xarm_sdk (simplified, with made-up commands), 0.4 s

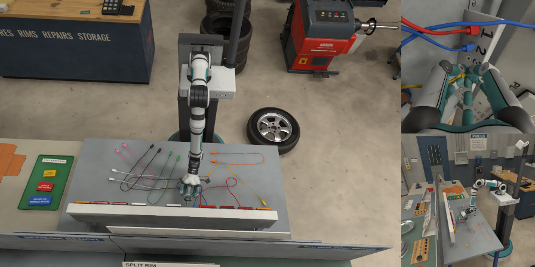R 696 -28 924, 82 -13 -56, 36 -65 67, 5, tips 0 -17 145, 6 -7 141, 5 4 141, -5 6 143, -16 1 144. Base. Camera 1206 5 2393, -55 1 -84, -3 100 4
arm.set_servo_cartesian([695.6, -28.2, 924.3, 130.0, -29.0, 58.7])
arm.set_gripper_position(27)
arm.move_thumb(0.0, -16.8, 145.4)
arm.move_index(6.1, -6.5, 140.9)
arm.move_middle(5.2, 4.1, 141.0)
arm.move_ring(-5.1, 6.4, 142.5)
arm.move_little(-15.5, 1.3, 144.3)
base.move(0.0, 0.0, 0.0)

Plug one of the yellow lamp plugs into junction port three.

arm.set_servo_cartesian([702.1, -22.8, 910.1, 128.0, -30.0, 59.7])
arm.set_gripper_position(0)
arm.move_thumb(0.0, 2.4, 133.3)
arm.move_index(-7.0, 3.0, 130.4)
arm.move_middle(-5.0, -6.3, 130.6)
arm.move_ring(5.2, -7.5, 129.5)
arm.move_little(8.9, -9.2, 130.1)
